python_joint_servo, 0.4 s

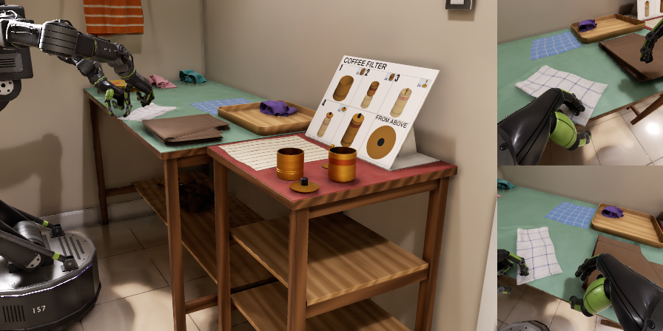R joints 88 74 -105 122 68 -39 67, 425 -217 877, -13 46 -88, 99 0 -14, 38, tips 15 20 124, 24 74 125, 6 74 125, -10 40 66, -21 39 60. L joints 64 29 -94 117 27 -65 110, 399 -38 801, -11 -45 -89, -99 0 12, 38, tips 15 -20 124, 23 -74 126, 6 -73 125, -10 -40 66, -21 -39 59. Torso joints 381. Base. Camera -59 -2050 1243, 43 84 -31, 89 -46 -1
right.servo_j([1.543, 1.298, -1.837, 2.134, 1.190, -0.686, 1.163])
right.gripper.move(0.038)
right.move_thumb(0.015, 0.020, 0.124)
right.move_index(0.024, 0.074, 0.125)
right.move_middle(0.006, 0.074, 0.125)
right.move_ring(-0.010, 0.040, 0.066)
right.move_little(-0.021, 0.039, 0.060)
left.servo_j([1.111, 0.509, -1.643, 2.046, 0.476, -1.140, 1.911])
left.gripper.move(0.038)
left.move_thumb(0.015, -0.020, 0.124)
left.move_index(0.023, -0.074, 0.126)
left.move_middle(0.006, -0.073, 0.125)
left.move_ring(-0.010, -0.040, 0.066)
left.move_little(-0.021, -0.039, 0.059)
torso.move(0.381)
base.move(0.000, 0.000, 0.000)

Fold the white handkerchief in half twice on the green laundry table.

right.servo_j([1.476, 1.087, -1.819, 2.212, 0.893, -0.788, 1.574])
right.move_index(0.024, 0.073, 0.125)
right.move_middle(0.006, 0.073, 0.125)
left.servo_j([1.099, 0.744, -1.645, 2.142, 0.500, -1.027, 1.828])
left.gripper.move(0.040)
left.move_middle(0.005, -0.074, 0.126)
torso.move(0.382)
